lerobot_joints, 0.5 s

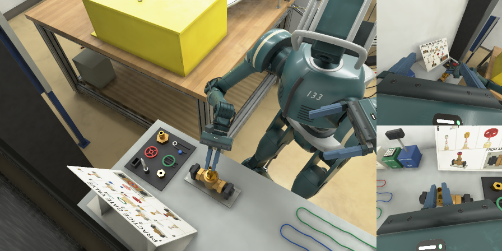R joints 36 27 -45 126 -151 73 25, 469 -13 146, 64 53 -55, 63 -77 0, 14. L joints 38 93 34 139 -71 67 36, 297 224 497, 85 -46 -26, -48 -88 -3, 110. Torso joints 408. Base. Camera 716 440 1077, -23 -56 -79, -87 49 -10
{"right_j1.pos": 35.6, "right_j2.pos": 26.7, "right_j3.pos": -45.0, "right_j4.pos": 126.2, "right_j5.pos": -151.4, "right_j6.pos": 72.5, "right_j7.pos": 25.3, "right_grip.pos": 12, "left_j1.pos": 37.9, "left_j2.pos": 92.9, "left_j3.pos": 33.7, "left_j4.pos": 138.9, "left_j5.pos": -71.1, "left_j6.pos": 66.6, "left_j7.pos": 36.3, "left_grip.pos": 100, "t1.pos": 408.2, "forward.pos": 0.0, "left.pos": 0.0, "turn_left.pos": 0.0}

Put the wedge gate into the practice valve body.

{"right_j1.pos": 34.0, "right_j2.pos": 27.1, "right_j3.pos": -45.6, "right_j4.pos": 125.6, "right_j5.pos": -152.6, "right_j6.pos": 70.5, "right_j7.pos": 24.9, "right_grip.pos": 6, "left_j1.pos": 37.9, "left_j2.pos": 92.9, "left_j3.pos": 33.7, "left_j4.pos": 139.0, "left_j5.pos": -71.1, "left_j6.pos": 66.6, "left_j7.pos": 36.3, "left_grip.pos": 100, "t1.pos": 408.3, "forward.pos": -0.1, "left.pos": -0.1, "turn_left.pos": 0.0}
